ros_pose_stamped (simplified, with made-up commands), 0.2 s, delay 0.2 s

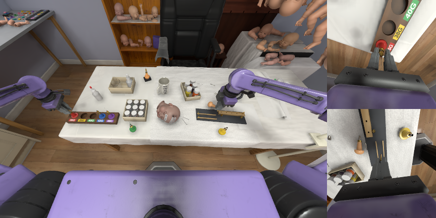R 452 -312 135, 0 -1 -100, -100 1 0, 4. L 459 578 90, 0 0 -100, -98 -18 0, 18. Base. Head 0 58. Camera 119 0 652, 53 0 -85, 0 -100 0
right_pose: {position: {x: 0.4520, y: -0.3122, z: 0.1355}, orientation: {x: 0.704, y: -0.710, z: 0.006, w: 0.003}}
right_gripper: {position: 0.0040}
left_pose: {position: {x: 0.4592, y: 0.5779, z: 0.0897}, orientation: {x: 0.770, y: -0.638, z: -0.001, w: 0.001}}
left_gripper: {position: 0.0183}
base: {forward: 0.0000, left: 0.0000, turn_left: 0.000}
head: {pan: -0.001, tilt: 1.013}

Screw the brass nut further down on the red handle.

right_pose: {position: {x: 0.4311, y: -0.1775, z: 0.1572}, orientation: {x: 0.705, y: -0.710, z: 0.002, w: 0.001}}
right_gripper: {position: 0.0000}
left_pose: {position: {x: 0.4593, y: 0.5779, z: 0.0893}, orientation: {x: 0.971, y: -0.240, z: -0.001, w: 0.001}}
base: {forward: 0.0001, left: 0.0000, turn_left: 0.000}
head: {pan: -0.002, tilt: 1.011}
